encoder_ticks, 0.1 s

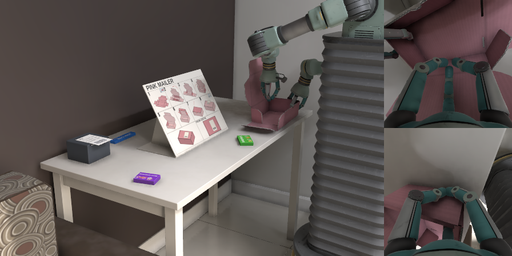R joints 13 28 -40 106 49 -99 -83, 433 -182 783, 31 4 -95, -87 41 -27, 4, tips 0 -11 143, 5 -2 145, -12 7 143. L joints 65 15 -92 86 89 -79 25, 484 -26 872, 5 -22 -97, -31 93 -22, 9, tips 0 17 146, 10 -3 146, -10 -3 146. Torso joints 494. Base. Camera -510 1855 1373, 59 -75 -30, -79 -61 0
2202,2361,1592,3249,2607,925,1106,4,0,-11,143,5,-2,145,-12,7,143,2787,2216,997,3031,3060,1147,2329,9,0,17,146,10,-3,146,-10,-3,146,494,0,0,2048

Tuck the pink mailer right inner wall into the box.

2201,2362,1592,3249,2606,926,1105,2,0,-1,138,-17,-6,131,5,-4,132,2724,2205,1071,3017,2978,1299,2193,13,0,15,146,13,-7,147,-13,-6,147,494,0,0,2048
